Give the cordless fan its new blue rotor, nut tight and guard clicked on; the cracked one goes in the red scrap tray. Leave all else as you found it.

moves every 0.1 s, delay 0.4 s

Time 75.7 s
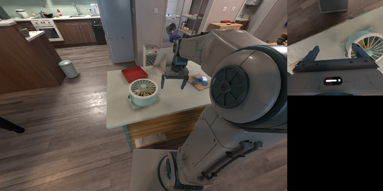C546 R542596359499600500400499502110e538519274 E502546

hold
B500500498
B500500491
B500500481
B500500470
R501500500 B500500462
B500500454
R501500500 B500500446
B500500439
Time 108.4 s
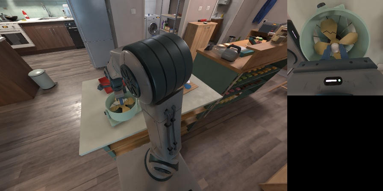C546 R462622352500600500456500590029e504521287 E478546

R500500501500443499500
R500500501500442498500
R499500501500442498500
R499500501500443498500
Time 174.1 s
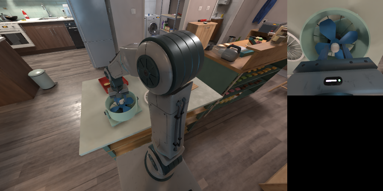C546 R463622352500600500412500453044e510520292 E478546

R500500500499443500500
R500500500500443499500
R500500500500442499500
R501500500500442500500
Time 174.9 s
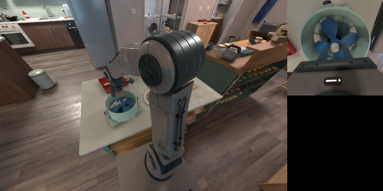C546 R463622352500600500556500417044e511520293 E478546

R500500500500447500500
R500500500500465500500
R500500500500484500500
R500500500500493500500
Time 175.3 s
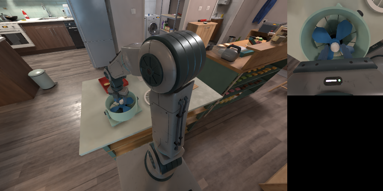C546 R463622352500600500599500486044e512520293 E478546

R500500500500494500500
R500500500500494500500
R500500500500494500500
R500500500500494500500
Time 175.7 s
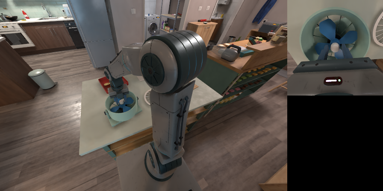C546 R463622352500600500592500538044e512520293 E478546

R500500500500494500500
R500500500500494500500
R501501500499494499500
R501501500499494499500e506501507
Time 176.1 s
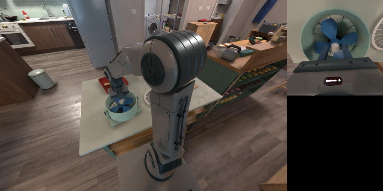C546 R463622352500600501588500547044e512520293 E478546

R500500500500495500500e513501510
R501499501500495501500e515501510
R500499500500494500500e512502510
R499500500500494500500e512502510
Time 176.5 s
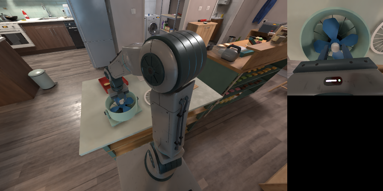C546 R463622352500600500584500555044e512520294 E478546

R500499500500494500500e512502509
R501500500500494500500e511502509
R500500500500494500500e510502509
R499500500500495501500e509502508
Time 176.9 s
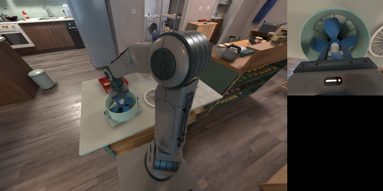C546 R463622352500600500579500561044e517521298 E478546

R500499500
R500500500500499500500
hold
R500500500
